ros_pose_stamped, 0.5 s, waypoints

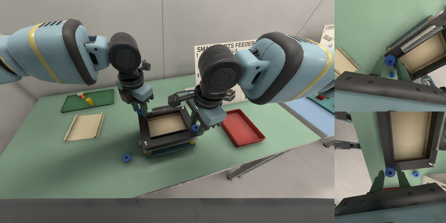R 397 -98 1012, 1 1 -100, 93 37 1, 34. L 470 100 1014, 2 0 -100, -58 -81 -1, 34. Base. Head 0 49. Camera 180 0 1336, 66 0 -75, 0 -100 0
right_pose: {position: {x: 0.3966, y: -0.0984, z: 1.0118}, orientation: {x: 0.563, y: 0.826, z: 0.005, w: 0.001}}
right_gripper: {position: 0.0339}
left_pose: {position: {x: 0.4705, y: 0.1001, z: 1.0136}, orientation: {x: -0.952, y: 0.307, z: -0.009, w: 0.003}}
left_gripper: {position: 0.0339}
base: {forward: 0.0000, left: 0.0000, turn_left: 0.000}
head: {pan: -0.001, tilt: 0.848}

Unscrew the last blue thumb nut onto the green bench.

right_pose: {position: {x: 0.3965, y: -0.0975, z: 1.0126}, orientation: {x: 0.928, y: 0.372, z: 0.003, w: 0.000}}
left_pose: {position: {x: 0.4704, y: 0.1002, z: 1.0137}, orientation: {x: -0.616, y: 0.788, z: -0.002, w: 0.007}}
base: {forward: 0.0001, left: -0.0002, turn_left: 0.000}
